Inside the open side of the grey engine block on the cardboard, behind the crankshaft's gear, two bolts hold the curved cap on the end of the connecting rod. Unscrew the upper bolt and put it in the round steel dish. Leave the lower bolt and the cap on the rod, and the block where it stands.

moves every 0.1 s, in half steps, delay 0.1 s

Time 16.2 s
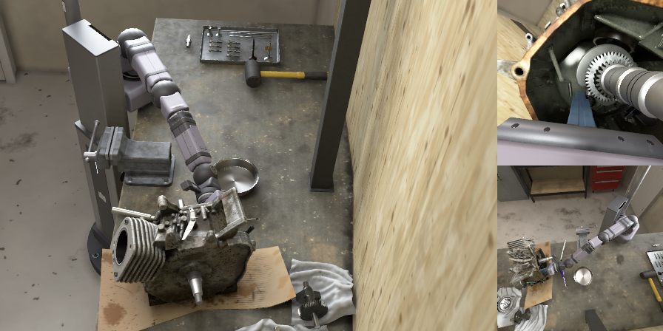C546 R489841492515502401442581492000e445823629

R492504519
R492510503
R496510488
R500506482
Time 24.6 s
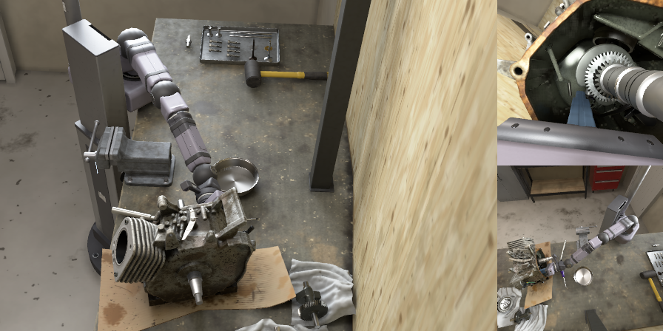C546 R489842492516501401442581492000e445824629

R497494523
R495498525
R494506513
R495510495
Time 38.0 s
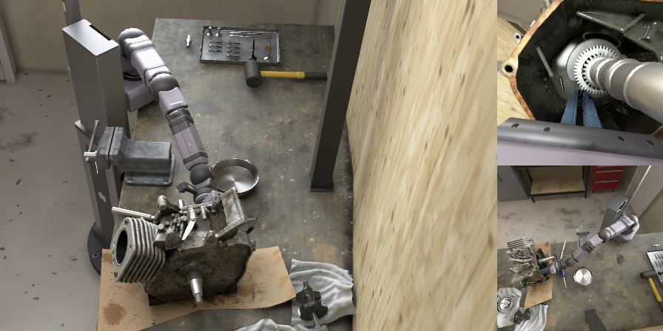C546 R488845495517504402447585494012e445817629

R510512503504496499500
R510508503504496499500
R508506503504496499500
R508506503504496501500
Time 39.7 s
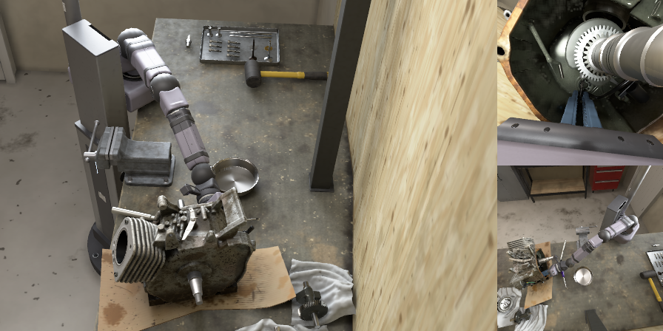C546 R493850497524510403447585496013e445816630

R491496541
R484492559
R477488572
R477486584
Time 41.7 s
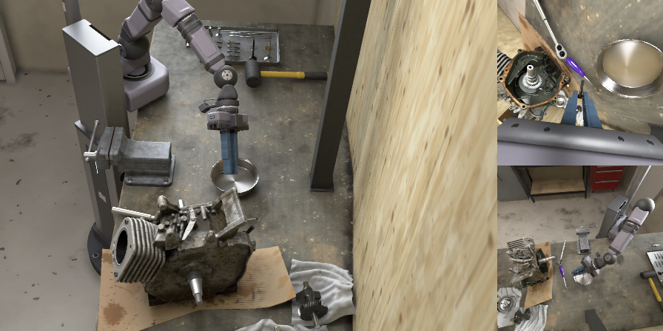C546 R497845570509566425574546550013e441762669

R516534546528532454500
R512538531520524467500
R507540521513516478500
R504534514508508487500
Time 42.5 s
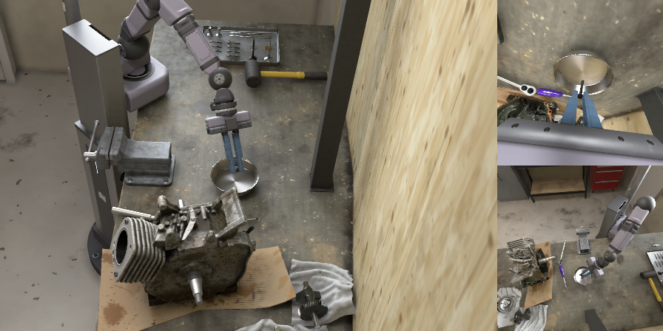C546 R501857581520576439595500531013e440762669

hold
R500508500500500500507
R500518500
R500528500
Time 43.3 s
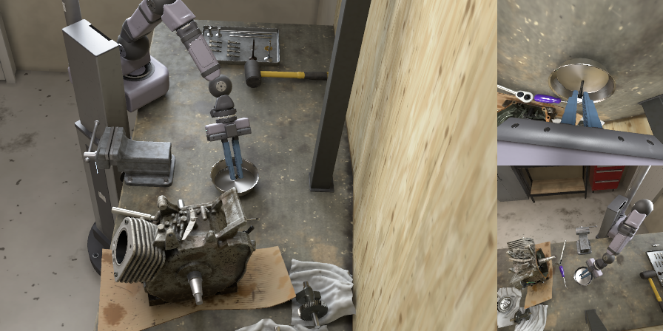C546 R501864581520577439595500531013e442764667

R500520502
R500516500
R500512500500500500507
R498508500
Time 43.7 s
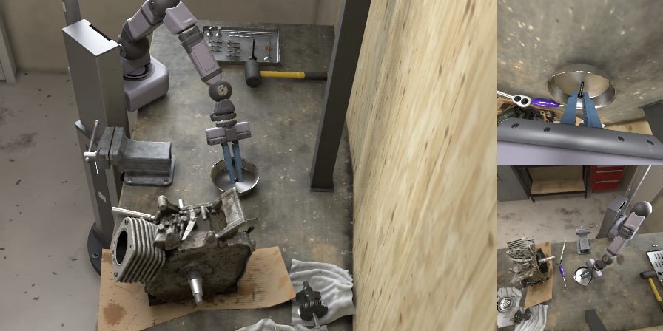C546 R501868581520576439595500531013e444765666

R498506500
R500504500
hold
hold
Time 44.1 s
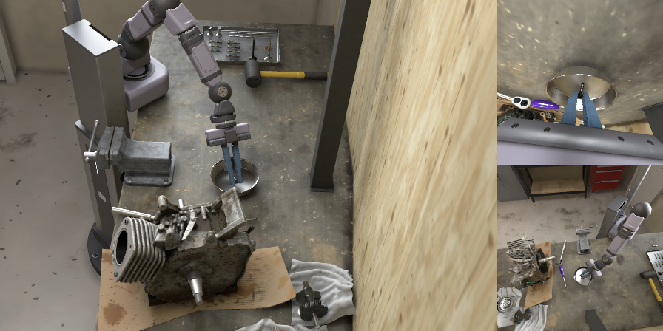C546 R501869581520577439595500531013e444766665

hold
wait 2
R500498500500500500513
hold
R500500500
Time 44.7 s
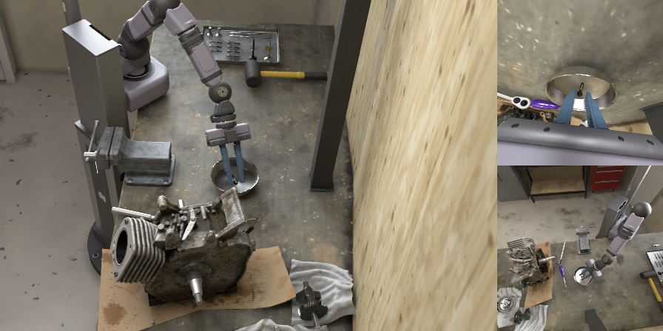C546 R501869581520577439595500531026e444766665

hold
R500494500
R500482502498500498500
R499464504496498497500
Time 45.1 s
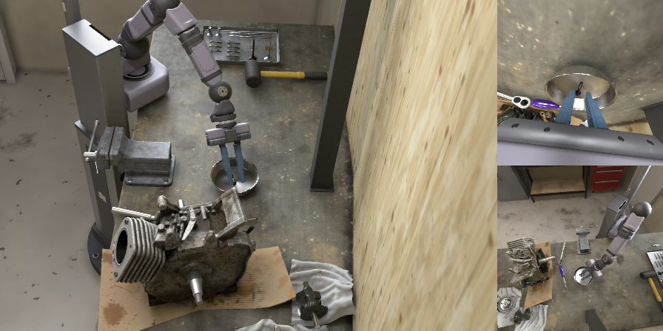C546 R501868581521576439595500531026e444766665

R499448506493498495500
R499432506493500491519
R499424506493500491500
R499424506491500491537
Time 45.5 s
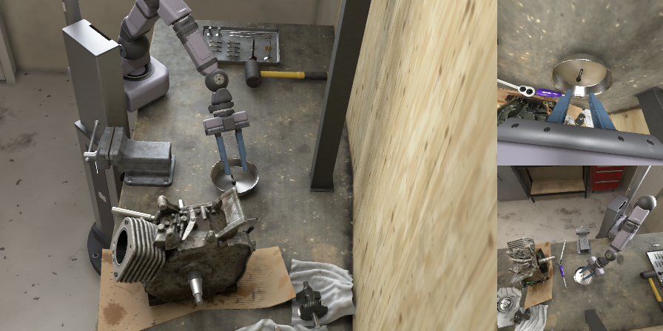C546 R501856583525572435595496532045e439761670

R499432506491498491500
R501448506493498493500
R501464504495500495500
R500480502
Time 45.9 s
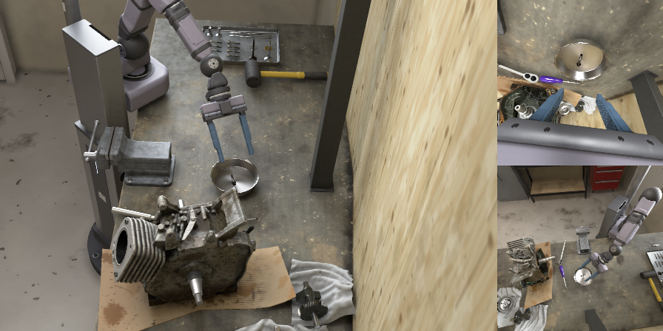C546 R501843584529567431594493533080e433756677

R500492500
hold
hold
hold
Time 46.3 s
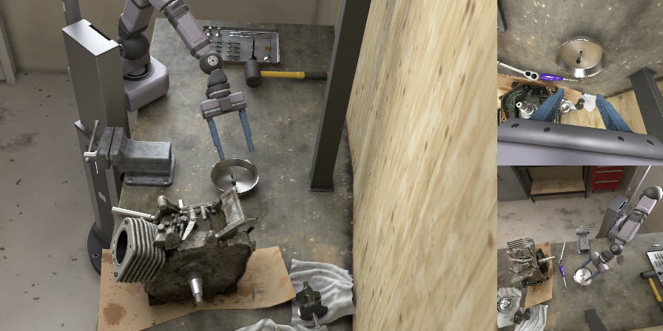C546 R501841584530566431594492533080e431756678

hold
hold
hold
hold
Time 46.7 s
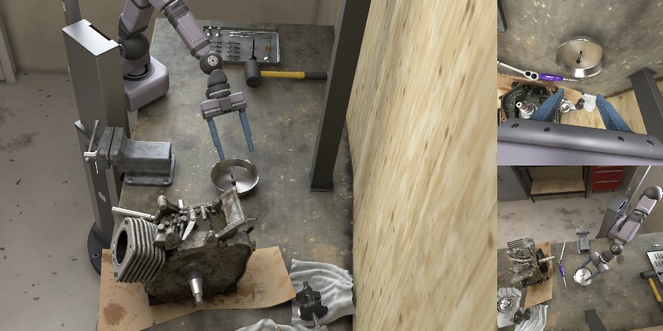C546 R501841584530566431594492533080e431756678

hold
hold
hold
hold
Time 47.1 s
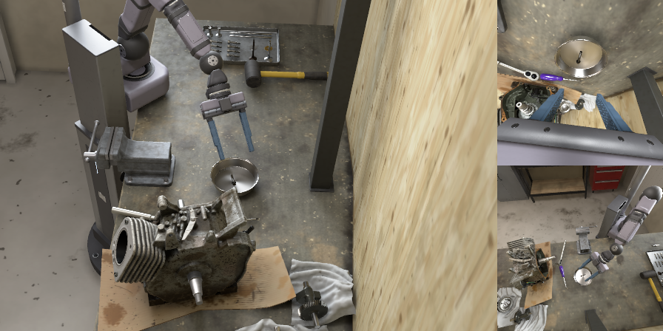C546 R501841584530566431594492533080e431756678

done
